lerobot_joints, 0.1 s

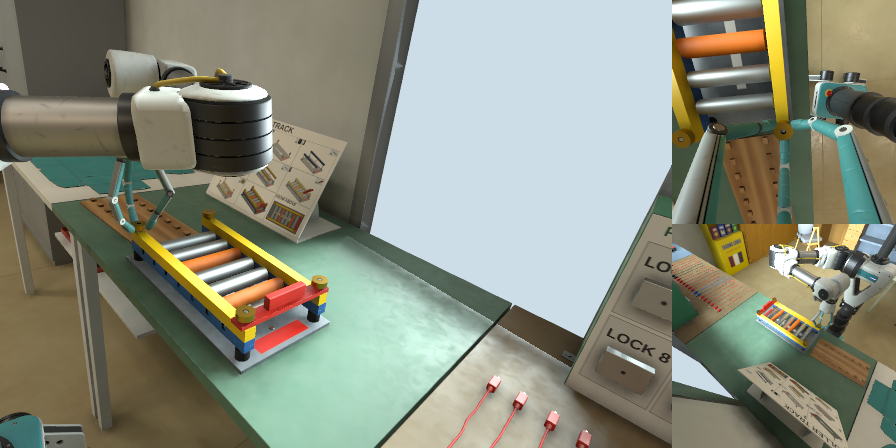R joints 102 32 -89 121 -82 91 115, 364 -28 87, 0 0 -100, -90 44 0, 22, tips 0 -18 198, 15 9 199, -14 9 199. Torso joints 286. Base. Camera 195 -814 453, 62 68 -38, 77 -61 16
{"j1.pos": 102.5, "j2.pos": 32.2, "j3.pos": -88.8, "j4.pos": 120.8, "j5.pos": -82.4, "j6.pos": 91.4, "j7.pos": 114.8, "grip.pos": 13, "thumb_x.pos": 0.0, "thumb_y.pos": -18.4, "thumb_z.pos": 198.3, "index_x.pos": 14.6, "index_y.pos": 9.3, "index_z.pos": 198.9, "middle_x.pos": -14.2, "middle_y.pos": 9.5, "middle_z.pos": 198.5, "t1.pos": 285.6, "forward.pos": 0.0, "left.pos": 0.0, "turn_left.pos": 0.0}

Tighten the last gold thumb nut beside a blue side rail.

{"j1.pos": 103.7, "j2.pos": 32.4, "j3.pos": -90.1, "j4.pos": 120.6, "j5.pos": -81.7, "j6.pos": 90.3, "j7.pos": 149.8, "grip.pos": 4, "thumb_x.pos": 0.0, "thumb_y.pos": -4.1, "thumb_z.pos": 193.2, "index_x.pos": -5.5, "index_y.pos": -2.7, "index_z.pos": 190.8, "middle_x.pos": 2.9, "middle_y.pos": -6.1, "middle_z.pos": 190.5, "t1.pos": 285.4, "forward.pos": 0.0, "left.pos": 0.0, "turn_left.pos": 0.0}
